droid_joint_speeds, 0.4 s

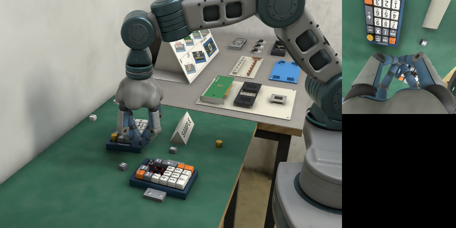R joints 102 -107 33 76 1 71 -131, 480 -133 68, 1 -1 -100, -70 72 -1, 11, tips 0 -14 157, 15 0 156, 0 16 156, -16 0 156. Torso joints 528. Base. Camera 405 638 530, 0 -89 -46, -100 -1 1

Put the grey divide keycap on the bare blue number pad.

[0.00, -0.39, -0.14, 0.26, 0.03, -0.13, -0.48, 1.00, 0.000, 0.000, 0.000, 0.000, 0.000, 0.000, 0.000, 0.000, 0.000, 0.000, 0.000, 0.000, -0.002, 0.000, 0.000, 0.000]
